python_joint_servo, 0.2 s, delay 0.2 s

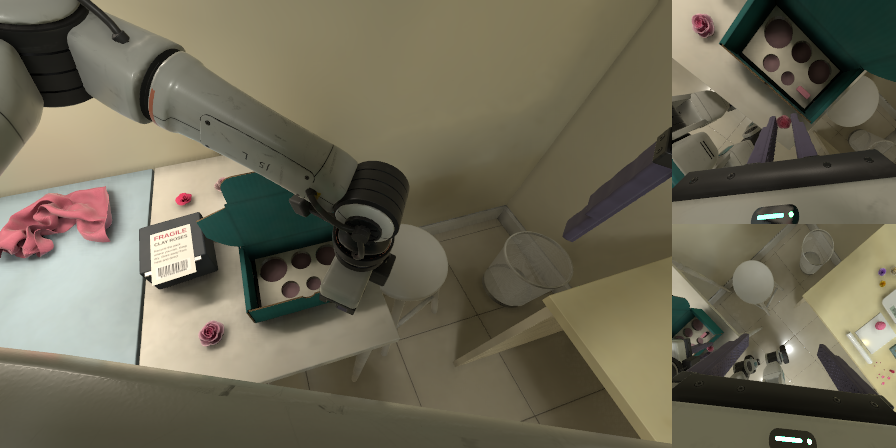R joints 99 68 -66 135 -71 111 -85, 312 -276 318, 13 -6 -99, -42 -91 0, 128. L joints 98 9 -113 112 -92 70 -5, 329 14 90, 2 6 -100, 96 -29 0, 26. Torso joints 390. Base. Head 7 55. Camera 141 9 568, 57 7 -82, 13 -99 0
right.servo_j([1.732, 1.189, -1.144, 2.356, -1.245, 1.932, -1.490])
right.gripper.move(0.128)
left.servo_j([1.703, 0.157, -1.979, 1.947, -1.600, 1.230, -0.095])
left.gripper.move(0.026)
torso.move(0.390)
base.move(0.000, 0.000, 0.000)
head.move(0.127, 0.962)

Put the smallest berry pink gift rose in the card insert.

right.servo_j([1.727, 1.193, -1.146, 2.359, -1.250, 1.928, -1.492])
left.servo_j([1.709, 0.345, -2.050, 1.951, -1.627, 1.191, -0.274])
left.gripper.move(0.024)
torso.move(0.391)
